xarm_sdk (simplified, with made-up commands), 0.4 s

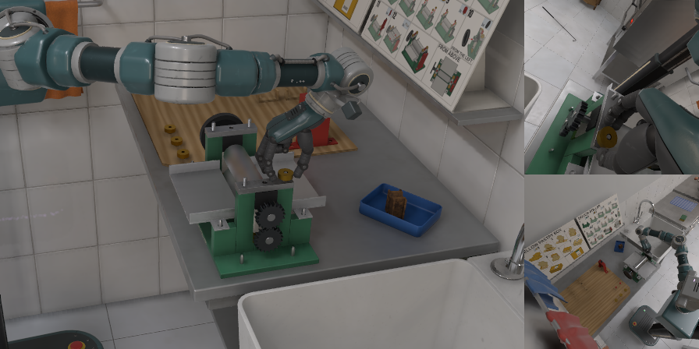R 492 -378 1030, 0 0 -100, -98 19 0, 33, tips 15 23 124, 24 71 125, 6 71 125, -10 40 66, -21 39 59. Base. Camera -18 -1477 1739, 33 79 -51, 93 -36 6
arm.set_servo_cartesian([492.2, -378.1, 1029.6, 179.8, 0.1, -100.8])
arm.set_gripper_position(292)
arm.move_thumb(14.8, 22.8, 124.2)
arm.move_index(23.9, 70.7, 125.2)
arm.move_middle(6.1, 70.9, 125.3)
arm.move_ring(-9.6, 40.1, 65.7)
arm.move_little(-21.0, 38.9, 59.4)
base.move(0.0, 0.0, 0.0)

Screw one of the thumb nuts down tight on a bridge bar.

arm.set_servo_cartesian([492.0, -378.2, 1029.7, 179.8, 0.0, -100.9])
arm.set_gripper_position(207)
arm.move_thumb(14.9, 25.6, 124.3)
arm.move_index(23.9, 64.5, 125.3)
arm.move_middle(6.1, 64.4, 125.3)
arm.move_ring(-9.6, 40.1, 65.6)
arm.move_little(-21.4, 39.6, 58.7)
base.move(0.0, 0.1, 0.0)
